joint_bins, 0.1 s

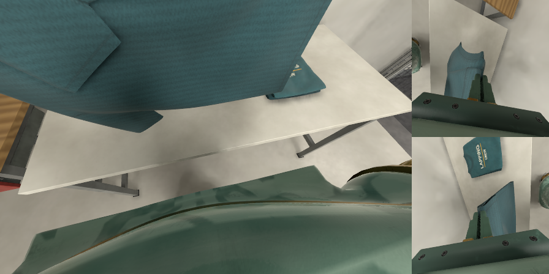R joints 150 57 -85 101 160 -141 12, 420 -310 549, 52 0 -85, -85 1 -52, 3. L joints 149 58 -83 103 160 -142 13, 420 314 544, 53 1 -85, 85 0 53, 3. Torso joints 301. Base. Camera 141 -14 515, 43 -10 -90, -22 -97 0

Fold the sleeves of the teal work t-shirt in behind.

129 128 128 128 129 128 128 3 129 128 128 128 129 127 128 5 128 128 128 128
